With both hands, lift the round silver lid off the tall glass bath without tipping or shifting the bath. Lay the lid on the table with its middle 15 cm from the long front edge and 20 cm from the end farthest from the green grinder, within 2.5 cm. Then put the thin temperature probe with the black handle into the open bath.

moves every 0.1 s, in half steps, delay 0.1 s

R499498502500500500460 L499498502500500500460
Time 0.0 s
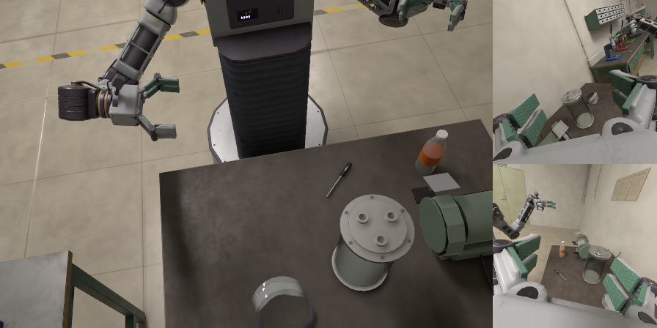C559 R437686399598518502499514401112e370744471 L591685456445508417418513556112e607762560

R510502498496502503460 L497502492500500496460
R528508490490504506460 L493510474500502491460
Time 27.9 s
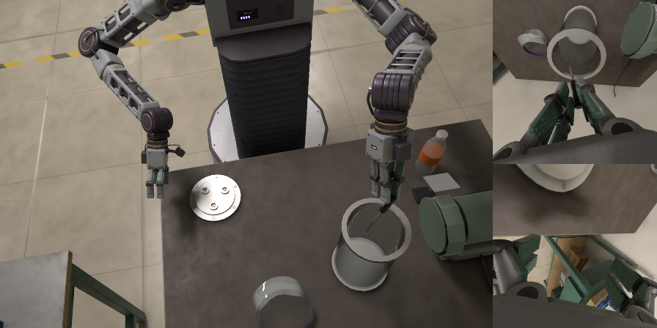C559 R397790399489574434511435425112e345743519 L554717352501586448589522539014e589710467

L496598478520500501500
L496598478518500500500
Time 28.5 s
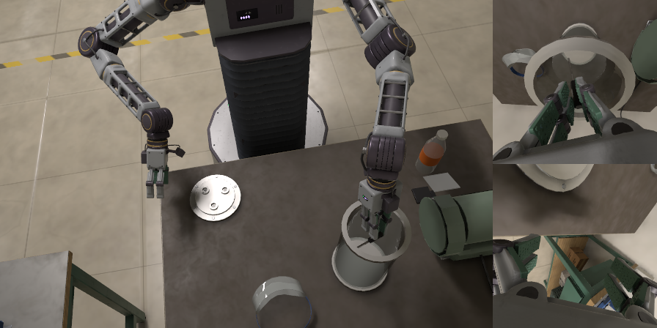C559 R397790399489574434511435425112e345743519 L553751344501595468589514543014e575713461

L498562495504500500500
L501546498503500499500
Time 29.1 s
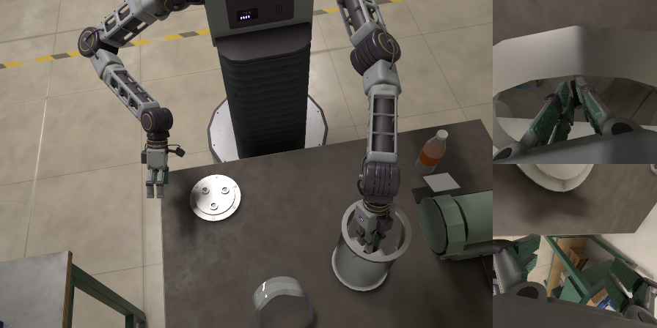C559 R397790399489574434511435425112e345743519 L552768342501596472589512543014e565714459

L501502503500500500511
hold
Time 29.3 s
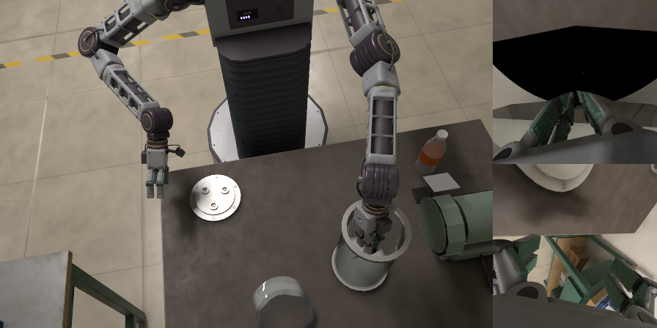C559 R397790399489574434511435425112e345743519 L552770342501596472589512543015e565715459

hold
hold
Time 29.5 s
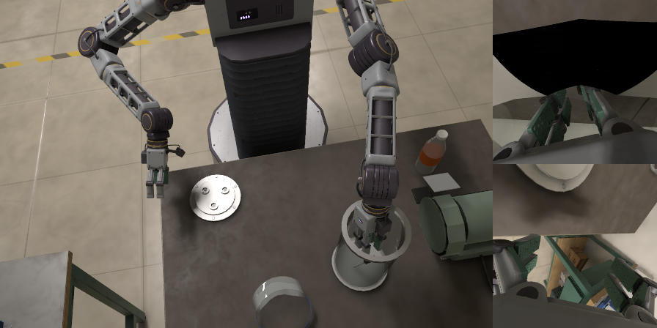C559 R397790399489574434511435425112e345743519 L552769342501596473589512543026e564714459

hold
hold
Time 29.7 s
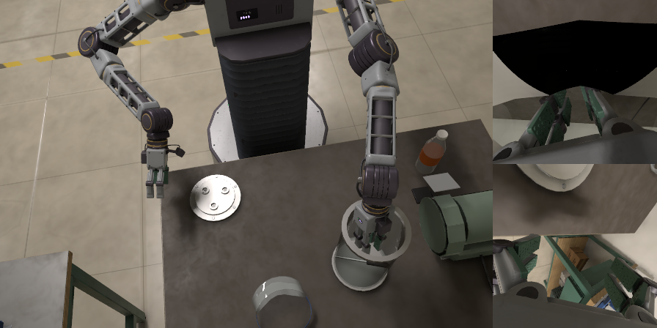C559 R397790399489574434511435425112e345743519 L552769342501596473589512543026e564714459

hold
hold
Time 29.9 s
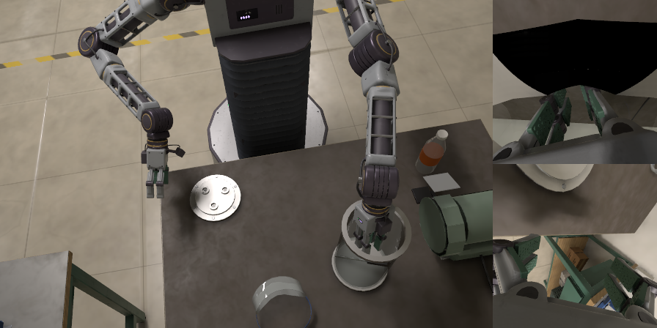C559 R397790399489574434511435425112e345743519 L552770342501596473589512543026e564714459

L501496507
L502496510
